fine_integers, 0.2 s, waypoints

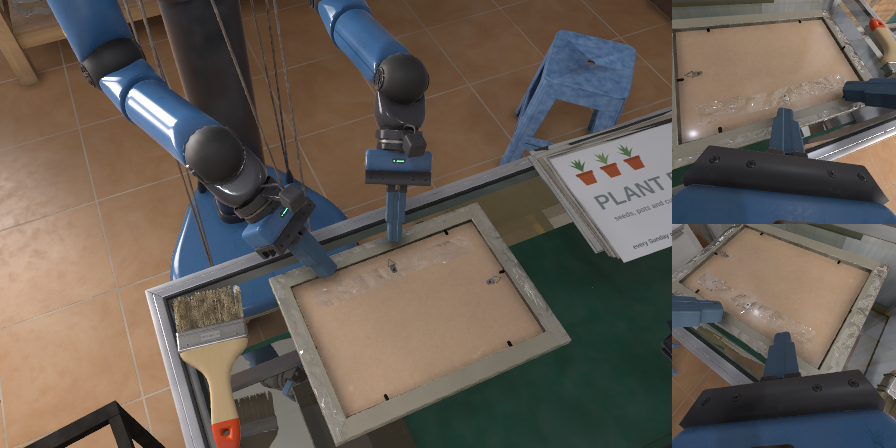R 585 -2 34, 59 44 -68, 65 -76 8, 0. L 571 117 34, 68 -32 -67, -43 -90 -1, 0. Camera 969 -144 772, -51 21 -84, 39 92 0
58503,-249,3449,-25137,-9783,-11418,0,57073,11676,3417,26492,-6120,11916,0

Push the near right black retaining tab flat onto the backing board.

59580,-259,2649,-25208,-9838,-11306,21,57077,11836,1632,26734,-6162,11371,45
